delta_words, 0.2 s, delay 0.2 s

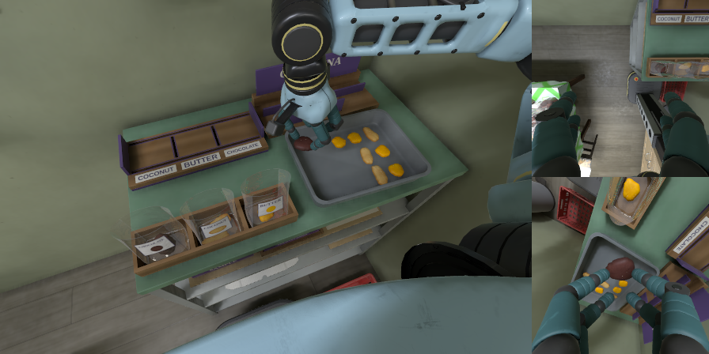R 87 353 328, 22 97 15, -76 7 65, 28, tips 18 -21 131, 19 23 131, -19 16 130, -19 -16 130. L -394 196 81, 0 100 0, 94 0 34, 112, tips 19 66 131, 19 -66 131, -19 -66 131, -19 66 131. Base. Head -20 57. Camera 1417, 0 84 54, 100 0 0

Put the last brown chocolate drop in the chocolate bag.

R left 102 up 6 near 43 tipnear 5 ccw 19 tipleft 3 close 14t501504500i501494499m500500500r500501500 L right 0 tipaway 0
